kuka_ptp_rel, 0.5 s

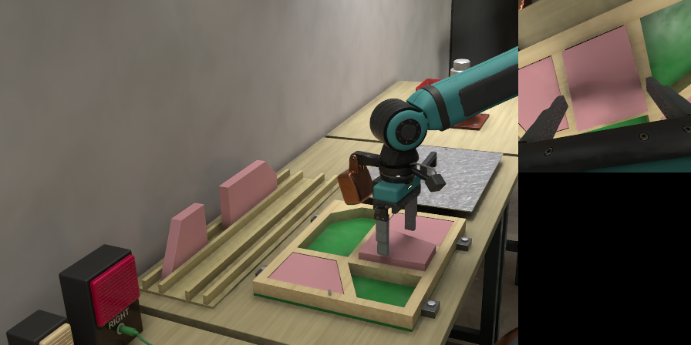R joints -35 -10 117 0 73 48, 454 279 61, 0 0 -100, 23 97 0, 110. Base. Camera 220 1420 646, 38 -85 -36, -92 -39 -6

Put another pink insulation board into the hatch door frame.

PTP_REL {A1 0.04, A2 0.04, A3 -0.04, A4 0.04, A5 0.09, A6 -0.08}
GRIP(76.0)
